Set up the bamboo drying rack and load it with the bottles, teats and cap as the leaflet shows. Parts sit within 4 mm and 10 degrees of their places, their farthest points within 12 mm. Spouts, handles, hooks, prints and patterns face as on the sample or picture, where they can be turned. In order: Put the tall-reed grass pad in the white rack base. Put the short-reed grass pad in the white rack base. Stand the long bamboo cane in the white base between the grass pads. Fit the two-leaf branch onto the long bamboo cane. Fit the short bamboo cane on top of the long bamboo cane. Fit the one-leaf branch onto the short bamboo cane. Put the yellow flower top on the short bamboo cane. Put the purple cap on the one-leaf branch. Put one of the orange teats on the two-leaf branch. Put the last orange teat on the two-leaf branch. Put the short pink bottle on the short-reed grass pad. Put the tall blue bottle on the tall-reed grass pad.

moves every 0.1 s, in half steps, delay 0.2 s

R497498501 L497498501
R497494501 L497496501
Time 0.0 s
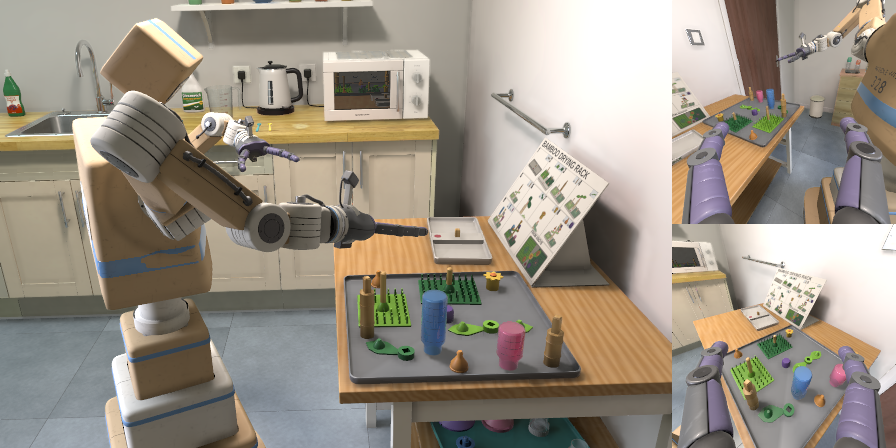C522 R523604498561529573577499436126t500426646i500574647e438547437 L457611622548512413412501452126t500575646i500426647e375630683

R497486501e499494497 L497488501e500488500
R498476499e499486494 L498478499e499478502
R497468498e498478492 L497468498e497468501
R497462498e498472492 L496462499e498460499
R497454501e497466491 L497454501e500454500
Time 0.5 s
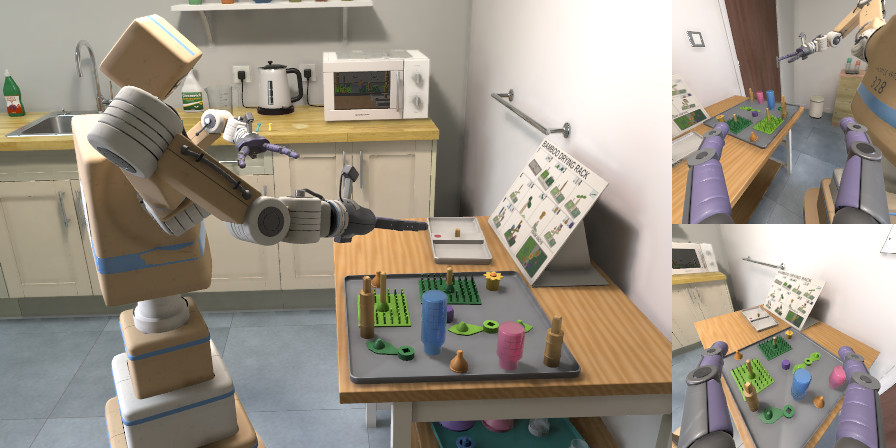C522 R523601499561529573577499436126t500426646i500574647e437545436 L457609622548512413412500452126t500575646i500426647e375628683

R497448501e493464493 L497448501e502450501
R497442501e491460496 L497440501e503448502
R498450499e495462497 L498450499e502454501
R498452499e497464493 L498454499e502456501
R497456501e499466494 L497458501e500458500
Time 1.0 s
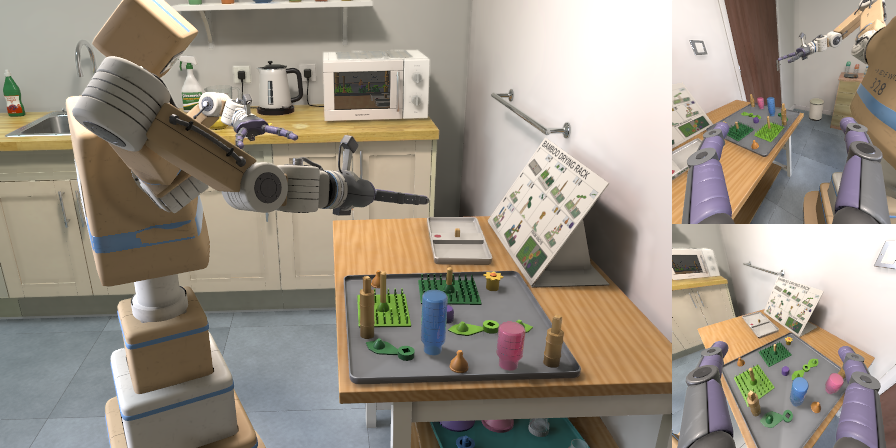C522 R523589498561529573577499436126t500426646i500574647e435536434 L457596622548512413412500452126t500575646i500426647e375616683

R497458501e499466494 L497458501e498458499
R497458501e501466496 L497458501e500458500
R498458499e501464496 L498458499e500458500
R498456499e499464497 L498456499e502458501
R497460501e501466496 L497460501e500462500
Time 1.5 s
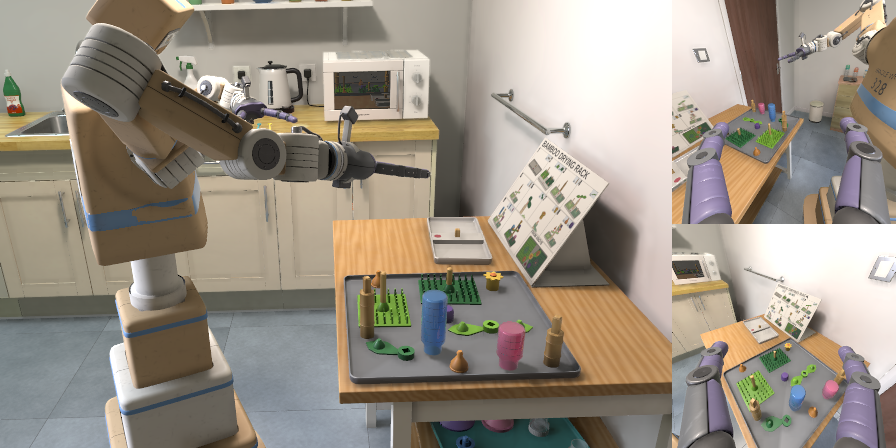C522 R523576498561529573577499436126t500426646i500574647e434526433 L457584622548512413412500452126t500575646i500426647e374604683

R496458499e501464496 L497458501e501460498
R496454499e501462496 L497454501e501456498
R497452501e499460497 L497452501e500454500
R497458501e502462497 L497458498e500458500
R497458501e502462497 L498458499e500458500
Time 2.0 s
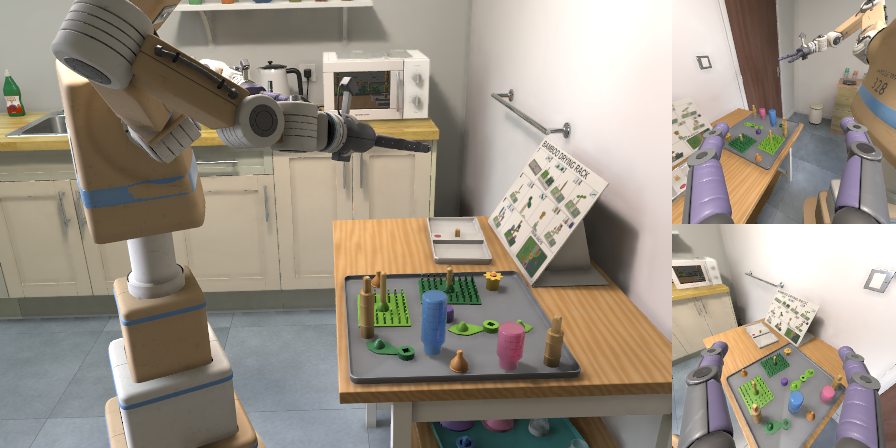C522 R523565498561529573577499436126t500426646i500574647e433516432 L457573622548512413412500452126t500575646i500426647e374593683

R497456501e501460498 L497456501e500456500
R497456501e501460498 L497458501e500458500
R497456501e501460498 L497456501e500458500
R498454499e501460498 L497454501e500456500
R497454498e501460498 L496456499e500458500
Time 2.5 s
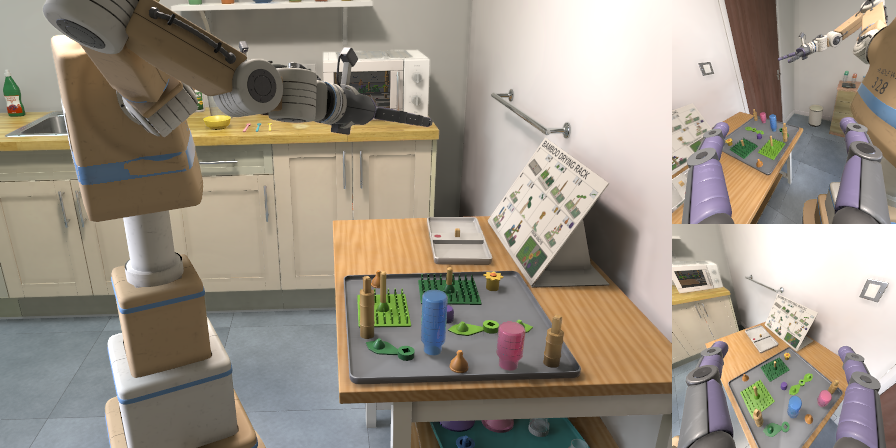C522 R523554499561529573577499436126t500426646i500574647e433506431 L457562622548512413412500452126t500575646i500426647e374581683

R496454499e501458498 L497456498e500456500
R497456501e503458499 L498456499e500456500
R497462501e504462498 L497460501e498458499
R497470501e508468496 L497470501e497464498
R497478501e507476497 L497478501e497474498
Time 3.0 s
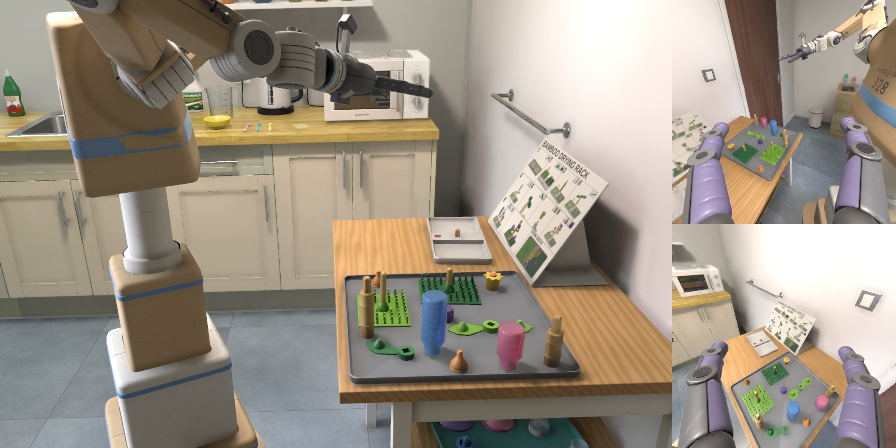C522 R523543498561529573577499436126t500426646i500574647e433494431 L457550622548512413412500452126t500575646i500426647e374569683

R496488499
hold
hold
hold
hold
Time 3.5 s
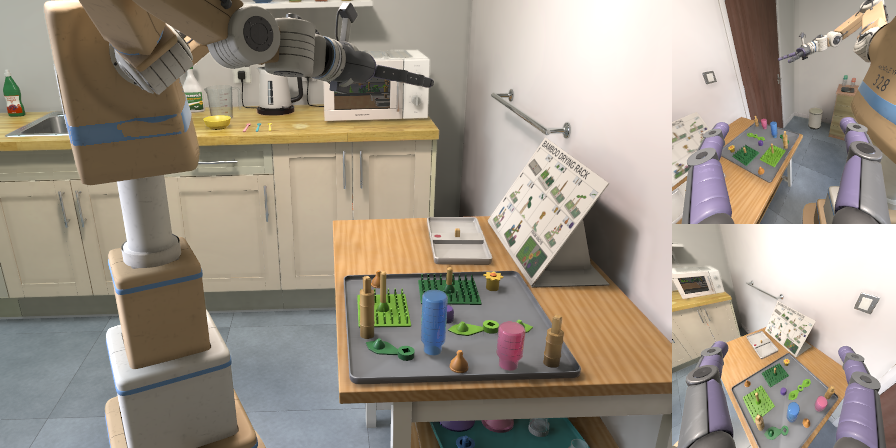C522 R523540498561529573577499436126t500426646i500574647e434489431 L457547622548512413412500452126t500575646i500426647e373564683

R498496499 B500500499
B503498493
B507494484
B511489473
B515485463
B519482453
B522479445
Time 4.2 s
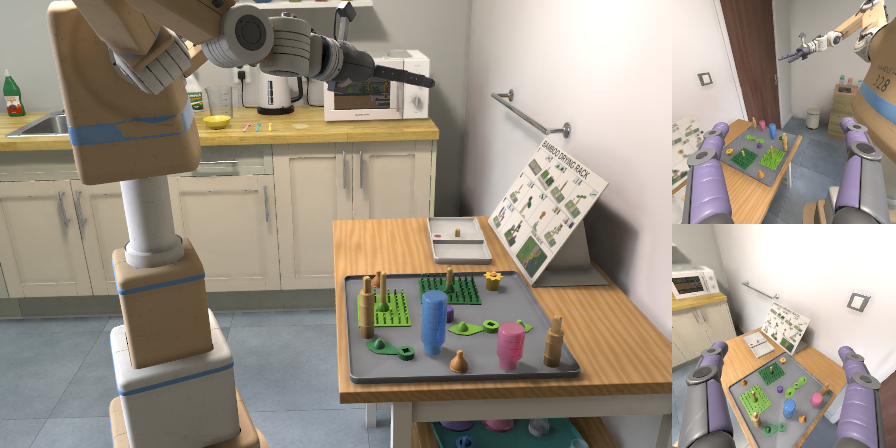C522 R523539492565529570574499433126t500426646i500574647e432489428 L463547619544512411410500456126t500575646i500426647e383564683

B525476438
B528473431
B529471427
B530469423
B531468419
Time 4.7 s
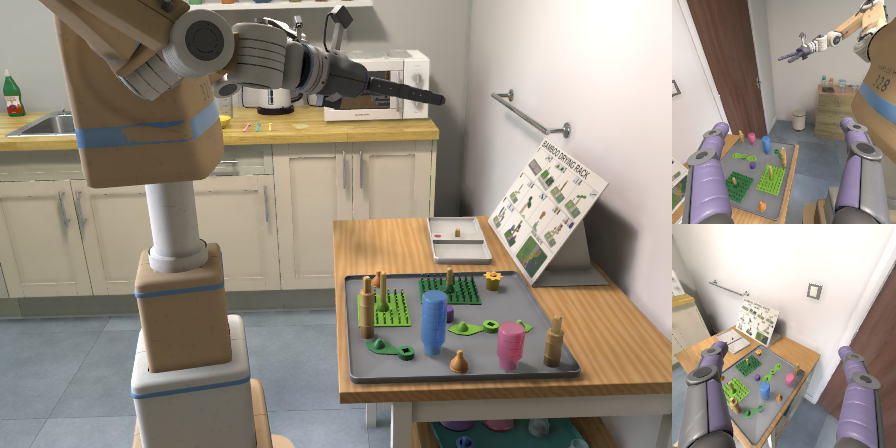C522 R523539460578529555558499418126t500426646i500574647e420489417 L491547596524512404403500476126t500575646i500426647e426564676

B531468420
B532468419
B532468420
B529470425
B528471428
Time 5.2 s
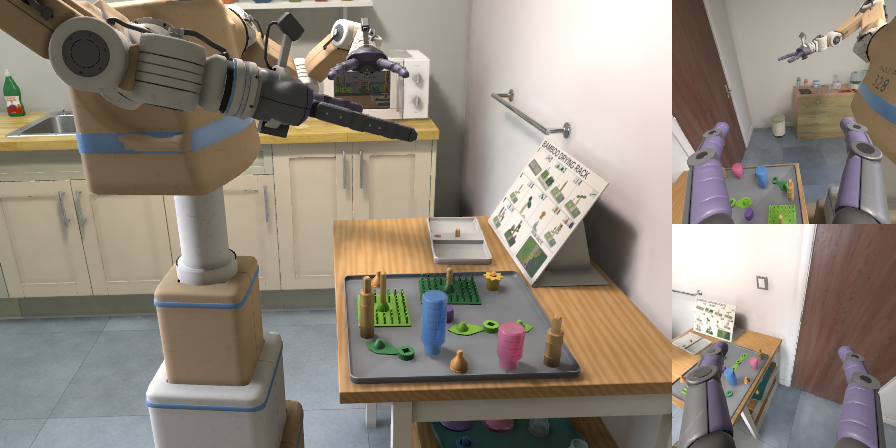C522 R511539416591529530531499405126t500426646i500574647e400489406 L521547556495512401400500505126t500575646i500426647e482564652

B526475435
B524478442
B520481451
B516484459
B512488469
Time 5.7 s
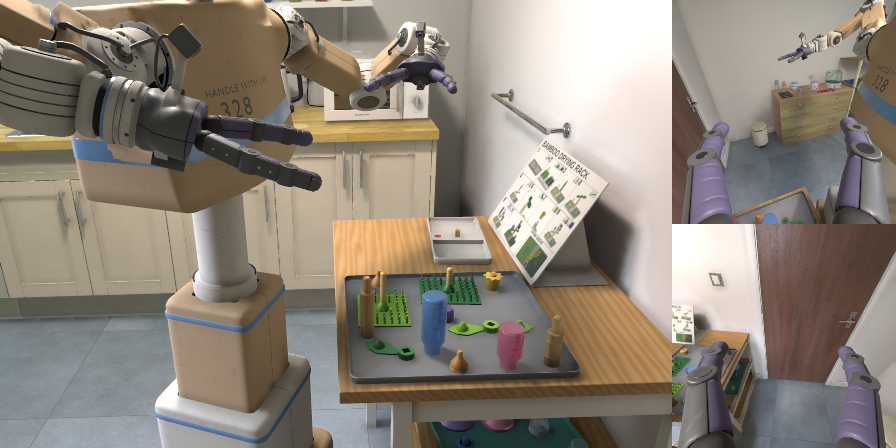C522 R493540385595529508509499400126t500426646i500574647e381489402 L535547519472513405404500528126t500575646i500426647e523564619

B509492479
B504496490
hold
hold
hold
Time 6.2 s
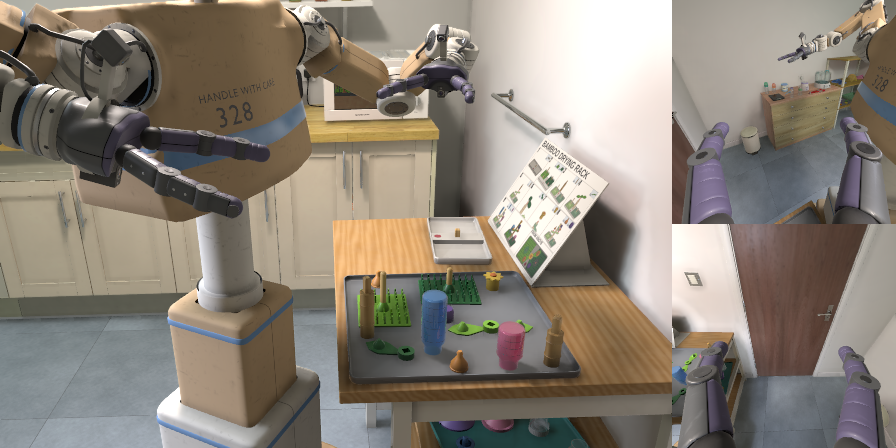C522 R481539371596529496496499400126t500426646i500574647e373489401 L539547499461513409408500540126t500575646i500426647e536564603

hold
hold
hold
hold
hold
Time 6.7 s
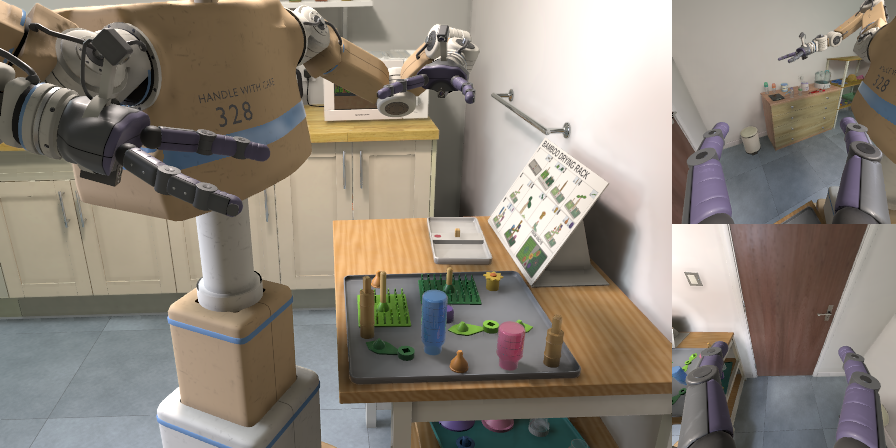C522 R481539371596529496496499400126t500426646i500574647e373489401 L539547499460512409408500540126t500575646i500426647e536564602

L497508515501496498500t500492500i500509500
L497524529503492499500t500488500i500512500
L493552542506488499500t500489500i500511500
L490576549508484496500t500491500i500511500
L489590555511480495500t500493500i500511500
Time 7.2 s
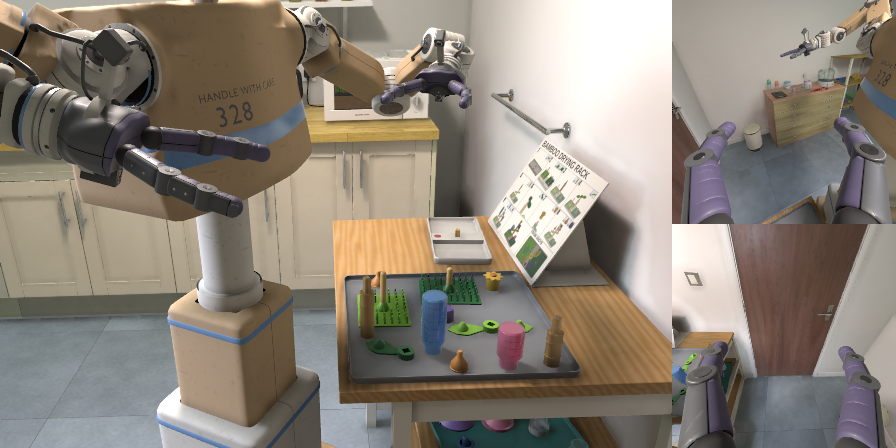C522 R481539371596529496496499400126t500426646i500574647e373489401 L539551503464514408407500536113t500565646i500436647e533564606

L489594555512478496500t500495500i500511500
L487598554516476499500t500495500i500511500
L485596550518476498500t500494500i500511500
L484596552518476498500t500493500i500511500
L484598555520474499500t500492500i500511500
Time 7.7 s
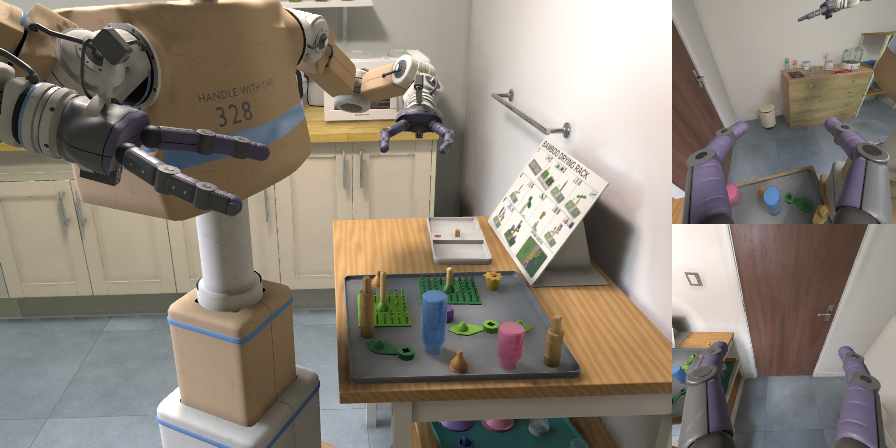C522 R481539372596529496496499400126t500426646i500574647e373489401 L537576517484525405401500517087t500555646i500451647e512566622

L483594554520474499500t500492500i500512500
L480596554522472500500t500492500i500512500
L478594553523472501500t500492500i500512500
L478594553525472503500t500492500i500511500
L476592549525472505500t500489500i500506500
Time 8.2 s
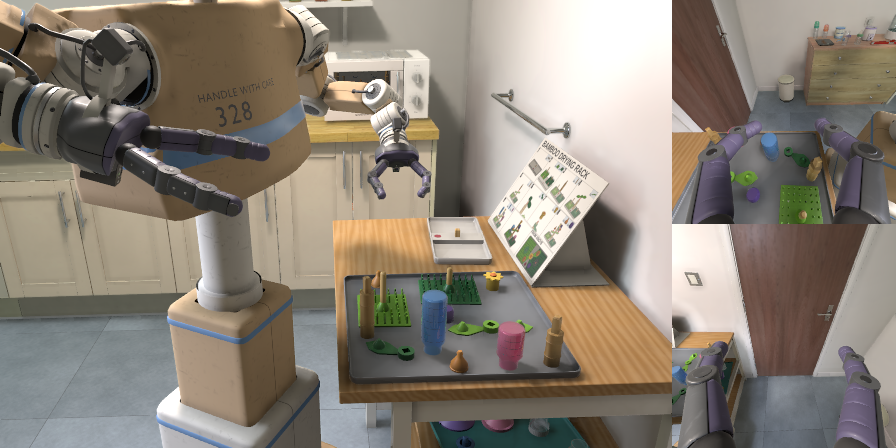C522 R481539371596529496496499400126t500426646i500574647e373489400 L534603531507542410400500492059t500543646i500468647e488568627

L474594548524472507500t500488500i500504500
L472594548524472507500t500487500
L470594547526472508500t500497499i500507498
L469590542525474510500t500491497i500516495
L469586535522476510500t500498500i500499500
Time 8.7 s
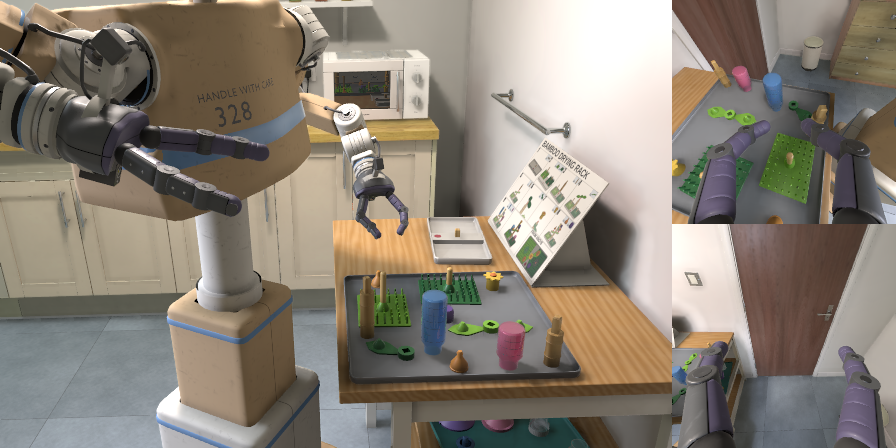C522 R481539371596529496496499400126t500426646i500574647e373489401 L528627543524559423405500469035t500528647i500476647e466570624

L478568521517480507500i500495501
L488550511513486506500t500501501
R502498501 L495524504i500496501
hold
hold
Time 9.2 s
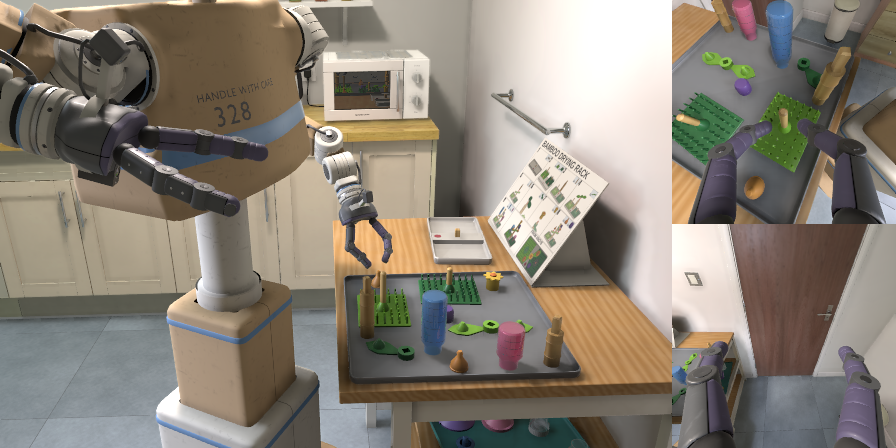C522 R481539371596529496496499400126t500426646i500574647e373489401 L522648551533574441413500451029t500524646i500478646e454573615

hold
hold
hold
L502498501
L503496502
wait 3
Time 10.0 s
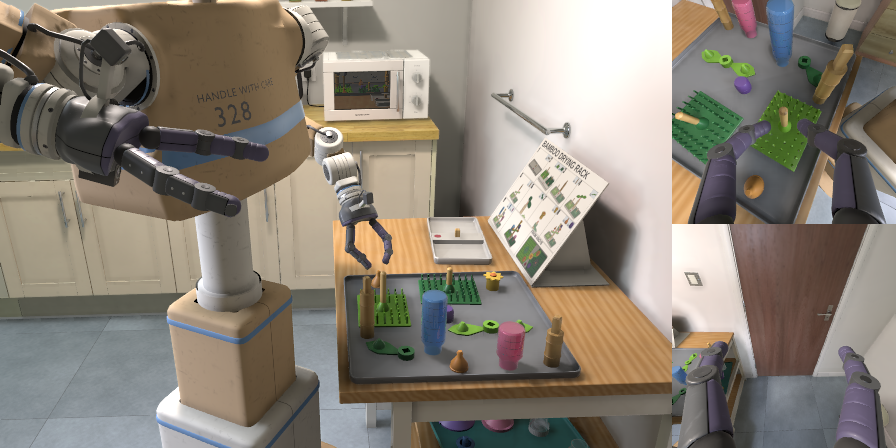C522 R481539371596529496496499400126t500426646i500574647e373489400 L522648551533574441413500451030t500524646i500477647e454574615

L505514493
L510528485502498501500
L512534482
L511534481t500495500i500505500
L509530484
L508524488i500505500
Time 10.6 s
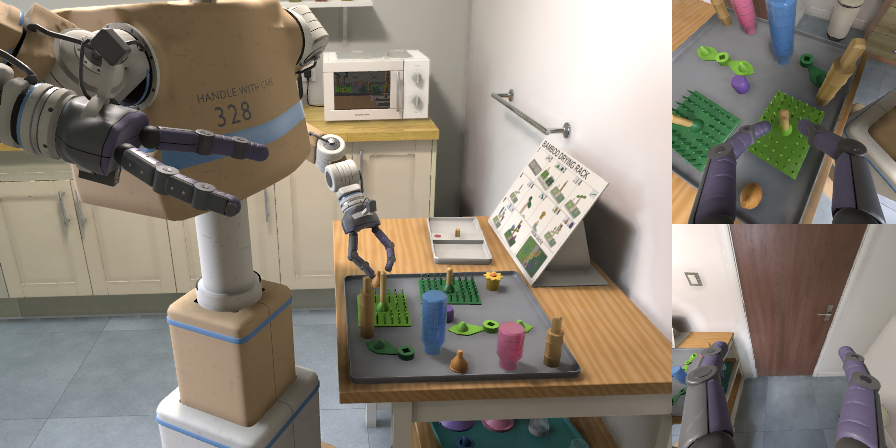C522 R481539371596529496496499400126t500426646i500574647e373489400 L524653549533574442413500450030t500524646i500477647e455578612

L505512493t500495500i500505500
Li500505500
Lt500495500i500505500
Lt500495500i500505500
Lt500495500i500505500
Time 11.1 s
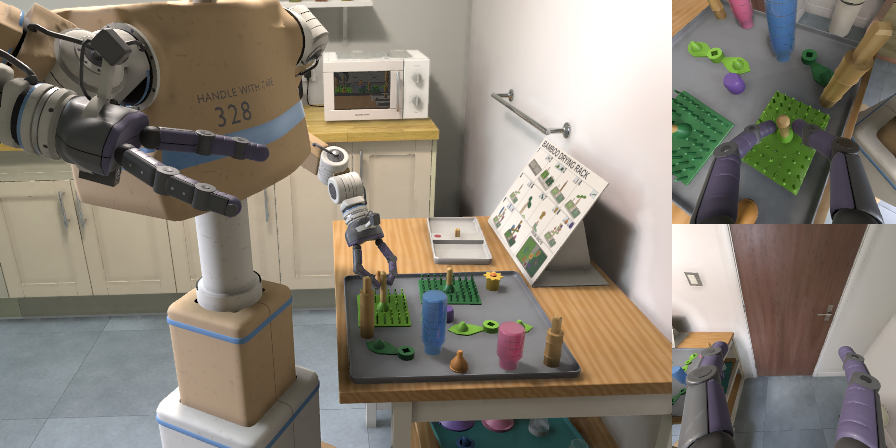C522 R481539371596529496496499400126t500426646i500574647e373489400 L525659546533575442413500450016t500516646i500484647e457582608

Lt500499500i500502499
Lt500494497i500511495
Lt500488494i500519490
Lt500484492i500524488
Lt500485493i500523489
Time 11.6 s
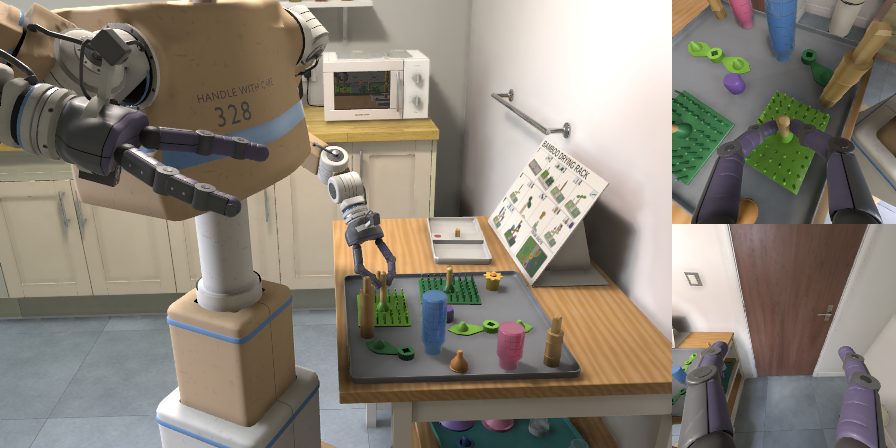C522 R481539371596529496496499400126t500426646i500574647e373489400 L525659546533575442413500450009t500513646i500487646e457582608

L502490504
L504476508500496500500
L512456518500492500500
L525436531500484500500
L539430549500478500500
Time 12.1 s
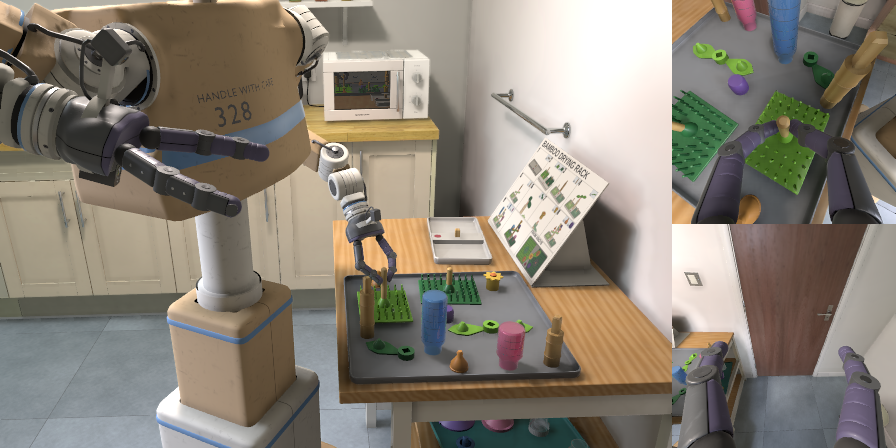C522 R481539371596529496496499400126t500426646i500574647e373489400 L526656547534575443414500449007t500512645i500488646e457581609

L550434561498474499500
L553444568498470499500
L557452573498468499500
L556460577500466500500
L554466583501466498500
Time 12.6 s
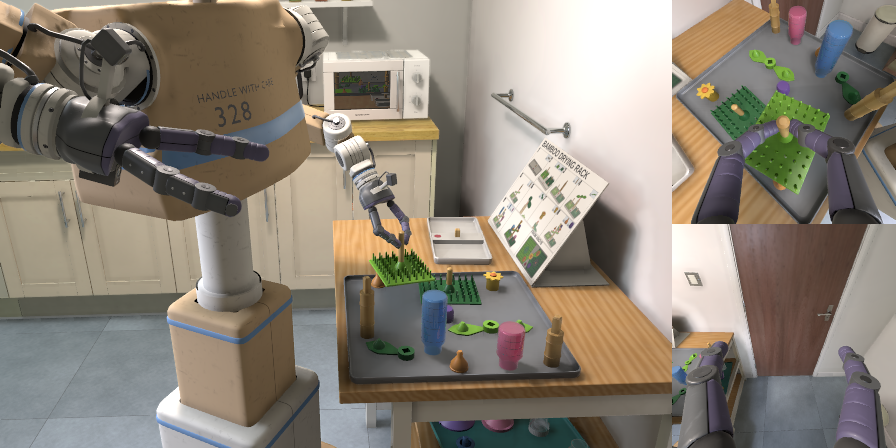C522 R481539371596529496496499400126t500426646i500574647e373489400 L538639562546575452428500431007t500512645i500488646e456573617

L552474587501466498500
L551480588500464500500
L550484590500464500500
L548488593501464498500e507514493
L544494595501464498500e507524483
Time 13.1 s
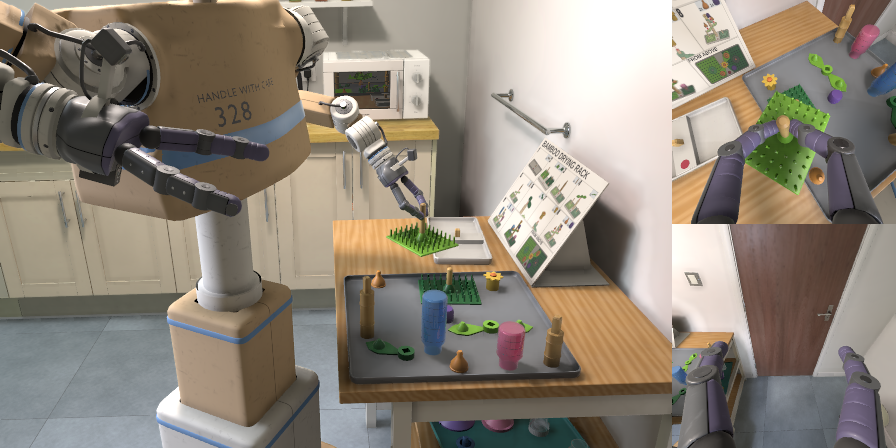C522 R481539371596529496496499400126t500426646i500574647e373489400 L551632582558574467450500413007t500512645i500488646e459569621

L538498597500464500500e511518491
L535500597500466500500
L534504596502466501500
L531508599503466499500
L527510599503466499500
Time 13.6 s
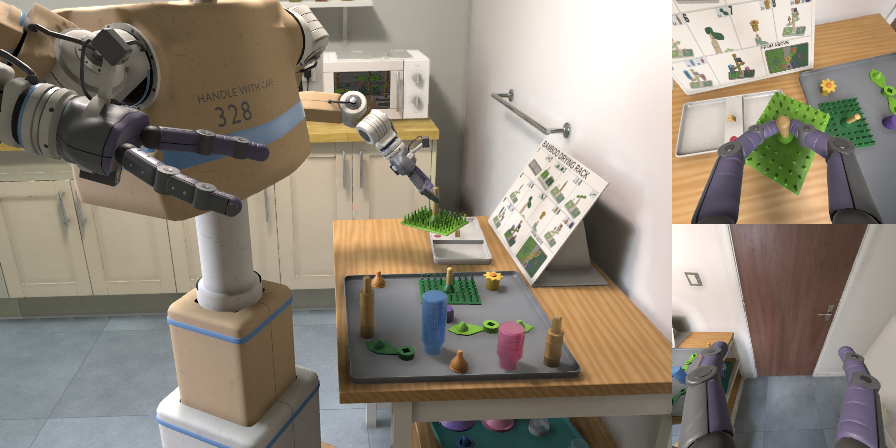C522 R481539372596529496496499400126t500426646i500574647e373489400 L564631611566574488484499401007t500512645i500488646e462572621

L523514594500468500500
L520518591500470500500
L516522576502474501500
L510522553502480501500
L505516528503486499500
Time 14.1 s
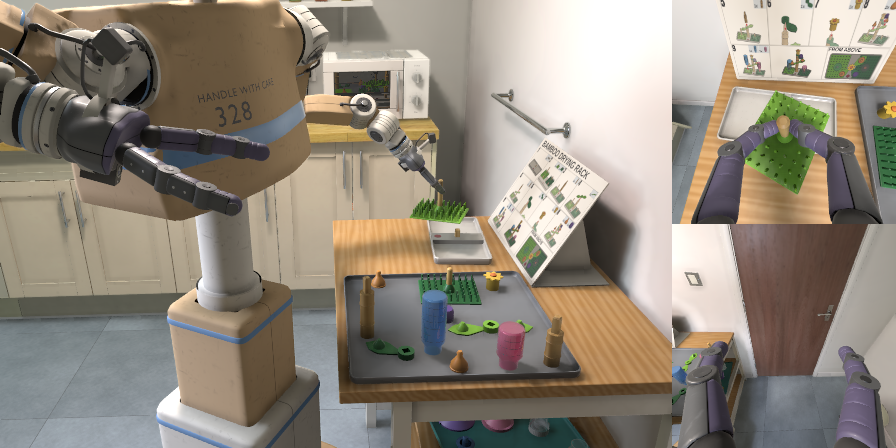C522 R481539372596529496496499400126t500426646i500574647e373489400 L570635634566574506510499401007t500512645i500488646e470574621

L502506511
hold
L498498499500500500500
hold
hold
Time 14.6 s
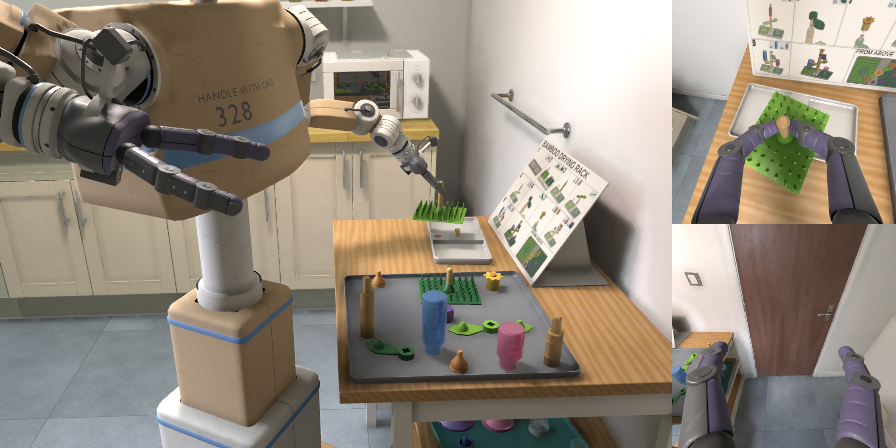C522 R481539372596529496496499400126t500426646i500574647e373489400 L572639642565574514521500402007t500512645i500488646e473576620

hold
hold
L498498496e498494506
Le498494506
L498496499
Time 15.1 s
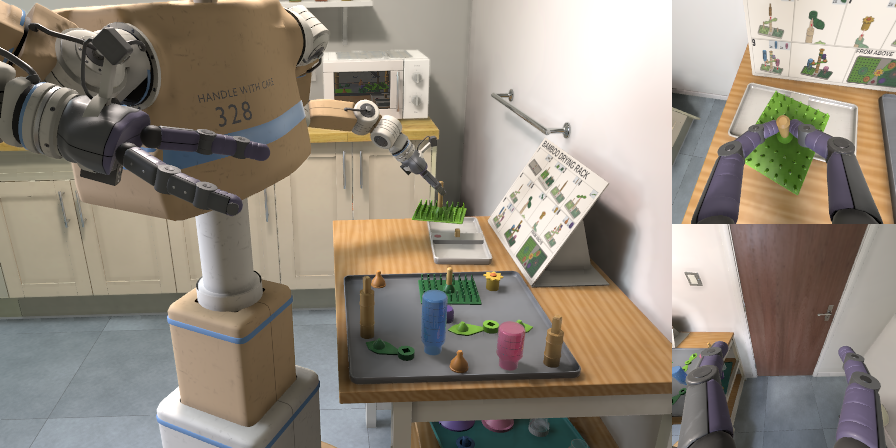C522 R481539372596529496496499400126t500426646i500574647e373489400 L572639642565574514521500402007t500512645i500488646e473576620

hold
hold
B500500499
B499498493
B498495485
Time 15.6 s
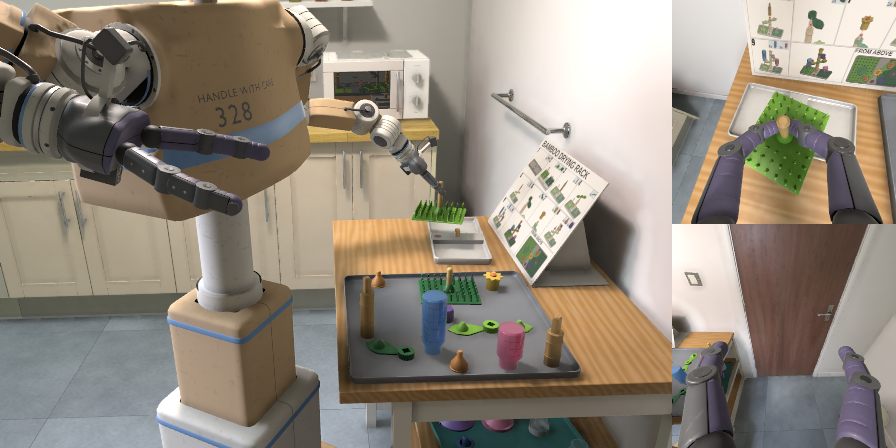C522 R481539372596529496496499400126t500426646i500574647e373489401 L572639642565574514521500402007t500512645i500488646e472576621

B498494484
hold
hold
hold
hold
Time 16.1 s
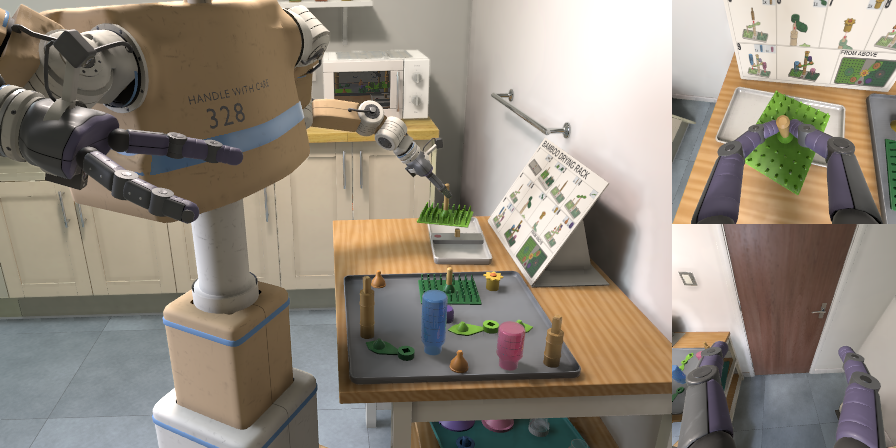C522 R474539369595529493493499400126t500426646i500574647e368489402 L575639636566574512517500401007t500512645i500488646e475576618

hold
hold
L504494515500496500500
L512496532500492500500
L524508557500484500500
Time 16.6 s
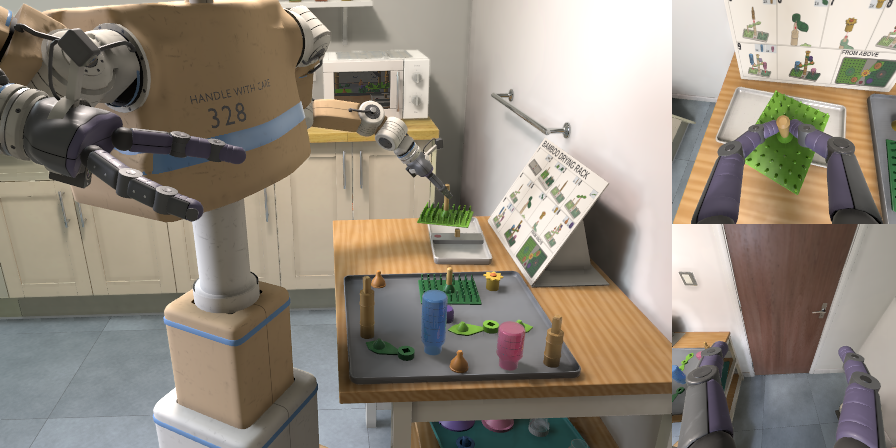C522 R475539369595529493493499400126t500426646i500574647e368489402 L575639636566574512517500401007t500512645i500488646e475576618

L534520577500478500500
L538532579500474500500
L535540573500472500500
L524540550502476501500
L512534525502484501500
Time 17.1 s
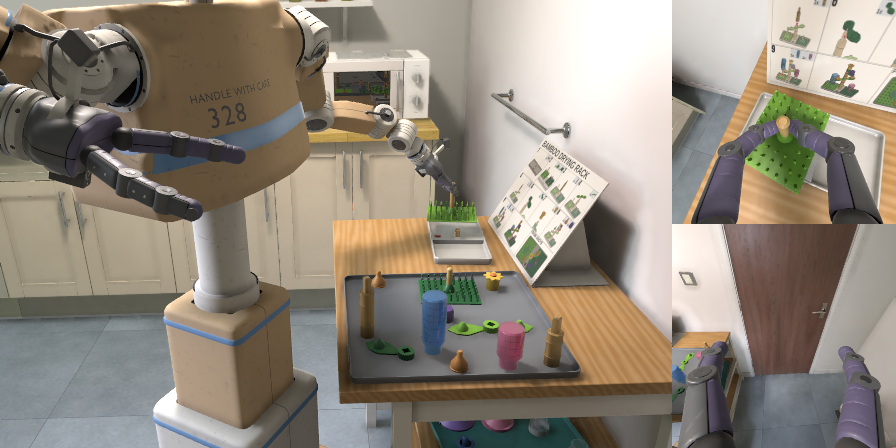C522 R475539369595529493493499400126t500426646i500574647e368489402 L583645654563575523535499406007t500512645i500488646e487576619

L503520509
L499504502500496500500
hold
hold
hold
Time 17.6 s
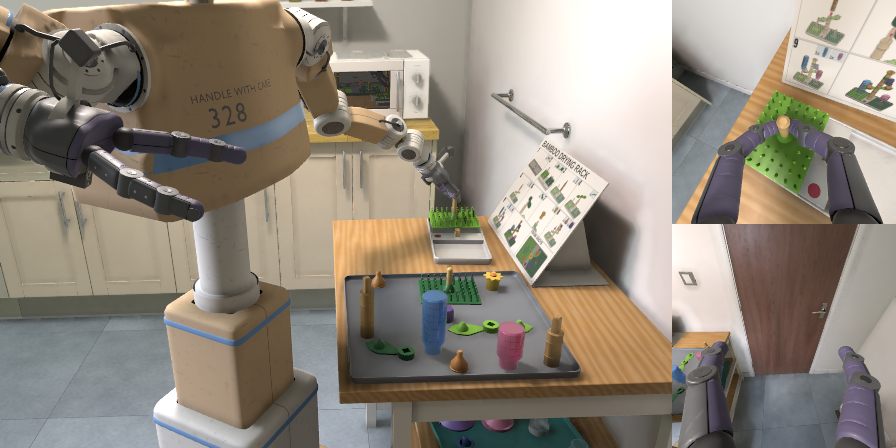C522 R475539369595529493493499400126t500426646i500574647e368489402 L586651660560575529544500410007t500512645i500488646e497578615

L501500503497502505500
L502504504492502509500
L502506504492502509500
L502506501493502507500
L503504502495500507500t500484492i500522490
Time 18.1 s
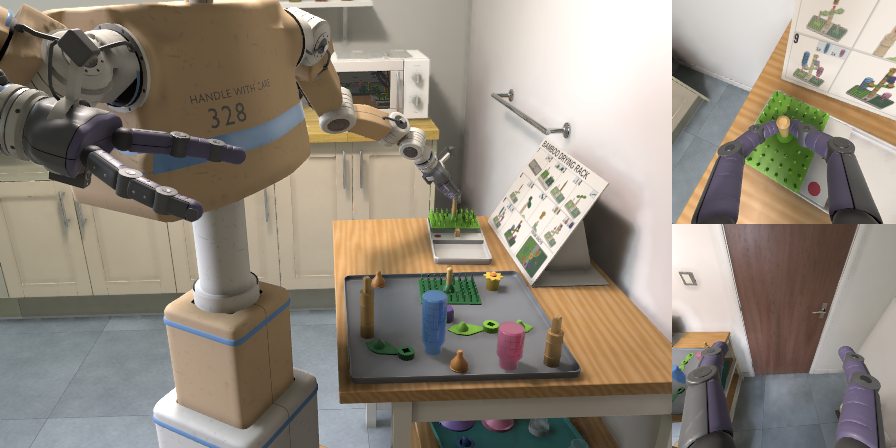C522 R475539369595529493493499400126t500426646i500574647e368489402 L586652660557578526544498410007t500512645i500488646e501577616

L504502505
L505498506499500502500
L505498506
L502500504
L499504502501500498500
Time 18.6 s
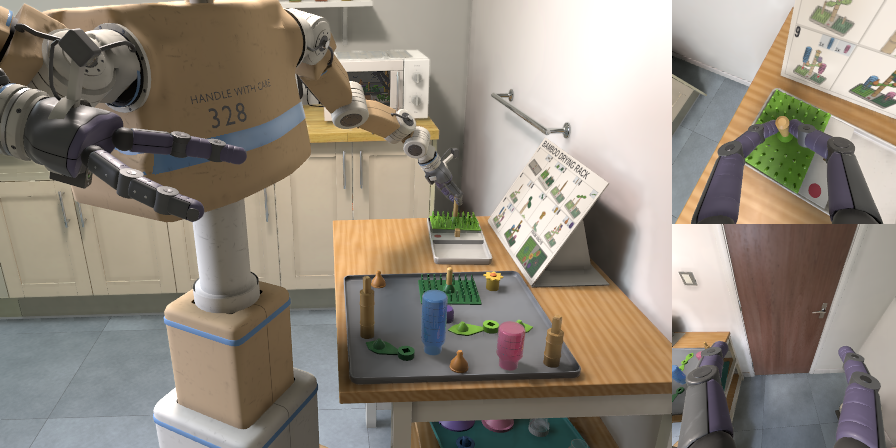C522 R475539369595529493493499400126t500426646i500574647e368489402 L588654661554581523543497410007t500512645i500488646e508574616

L497506498502500497500
L495508494505500493500
L493508495507500493500
L493506495507500493500
L492506494506500492500
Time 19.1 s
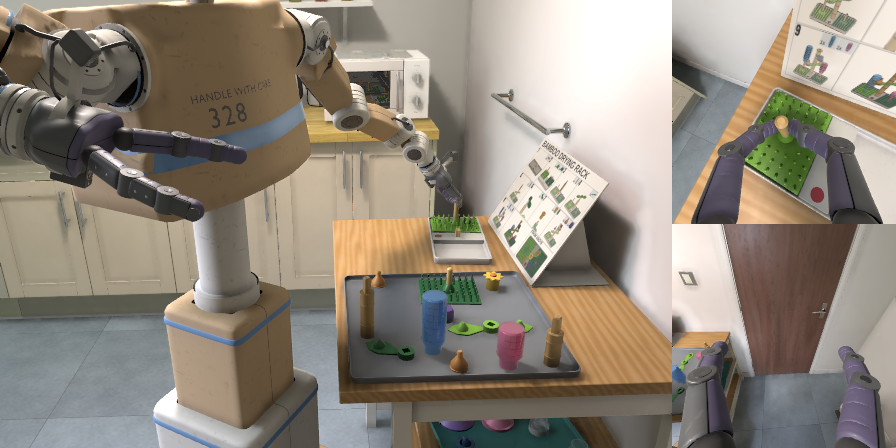C522 R475539369595529493493499400126t500426646i500574647e368489402 L588656661556579525543498410007t500511645i500487647e508575615

L490506493505500493500
L492504494503500495500t500486493
L494502498502500497500
hold
hold
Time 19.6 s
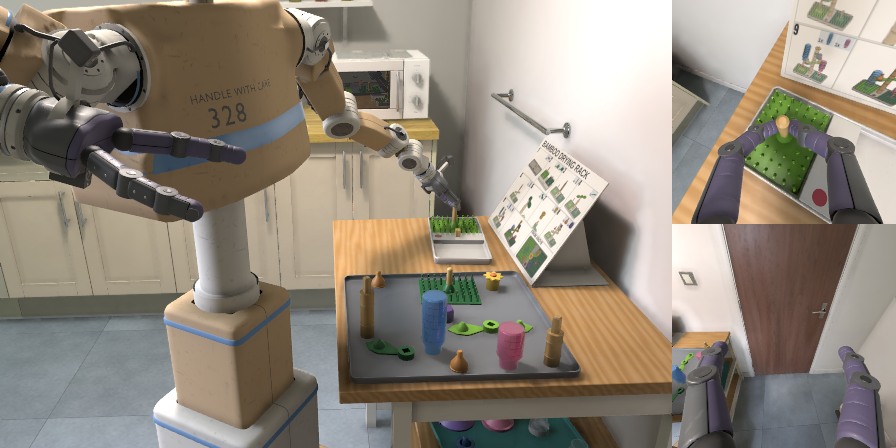C522 R475539369595529493493499400126t500426646i500574647e368489402 L586658660561574528543499410007t500511645i500488646e503579613

Lt500487494i500520491
Lt500495498i500508497
Lt500501500i500499500
Lt500503500i500497500
Lt500504500i500495500
L498498499t500506500i500493500
Lt500506500i500495500
Lt500503500
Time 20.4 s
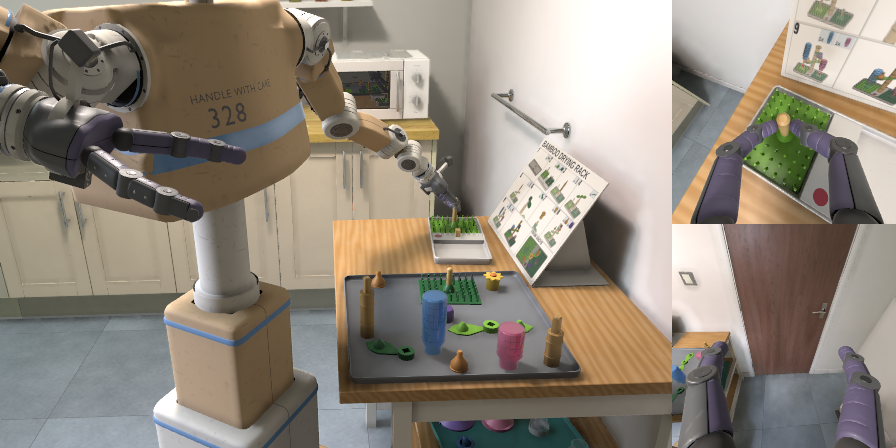C522 R475539369595529493493499400126t500426646i500574647e368489402 L586659660561574529543500410013t500515645i500485647e503579613

hold
hold
L486492493
L471488478500502500500e443506509
L461486451501504498500t500500501e417512504
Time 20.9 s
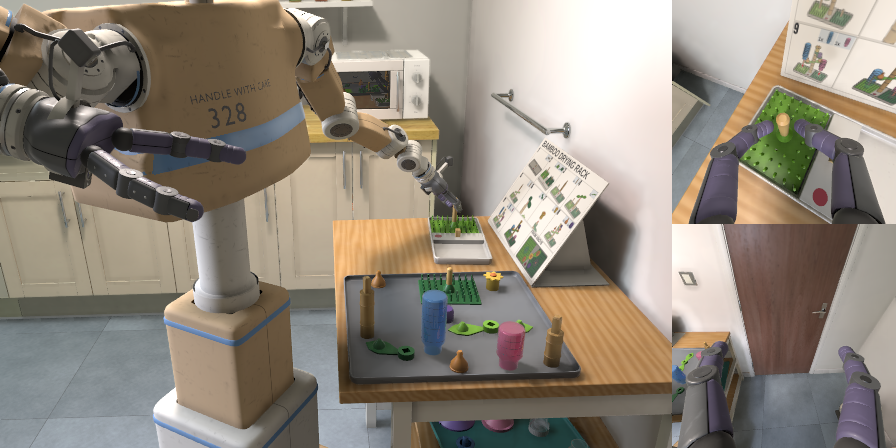C522 R475539369595529493493499400126t500426646i500574647e368489402 L586658660561574529543500410023t500520645i500480647e503579613

L459488426502508497500t500504501i500497500
L466490404502512494500
L479494396502514494500t500503500i500497500
L486496393502514497500
L485498391501514498500e457514475
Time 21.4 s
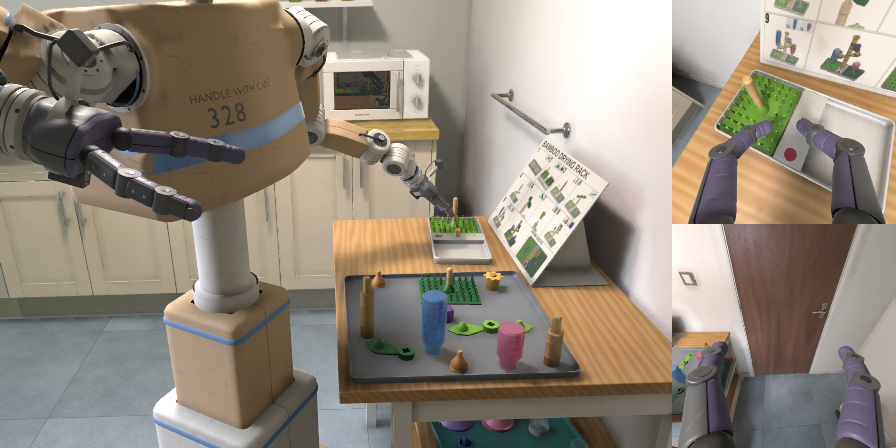C522 R475539369595529493493499400126t500426646i500574647e368489402 L577656642564572526537500407028t500523646i500478647e483583611

L485496391498516499500
L483494394498516499500
L482492395500516500500
L479492396500518500500
L476492396500518500500e471504478
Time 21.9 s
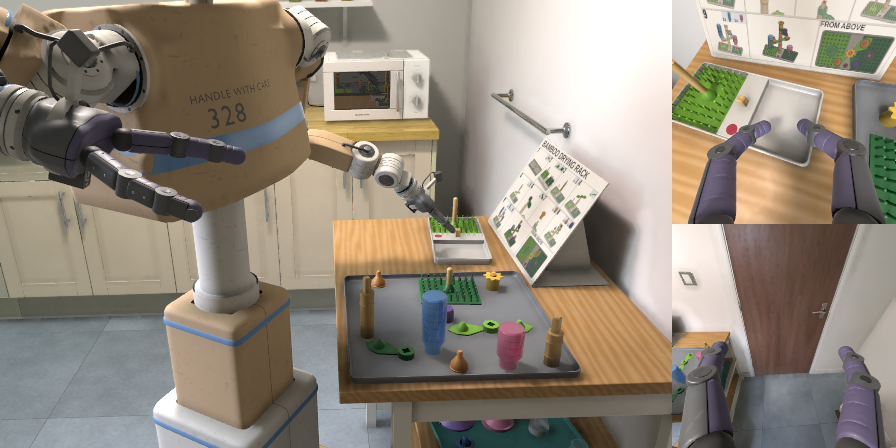C522 R475539369595529493493499400126t500426646i500574647e368489402 L573655613568572517524500403030t500524646i500477647e471587604

L474492397499518502500e475504480
L472492396499518502500e475506476
L471492400499518502500
L470494402498520503500
L472496410499520504500
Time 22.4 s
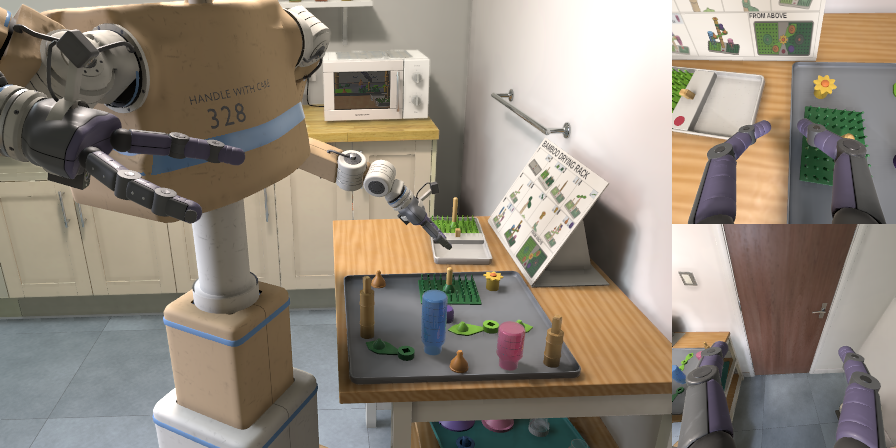C522 R475539369595529493493499400126t500426646i500574647e368489402 L566653584569572506508500400030t500524646i500477647e463589597

L478502429501516503500
L487506455499512502500
L498504479
L501502496
L501500503500500500500
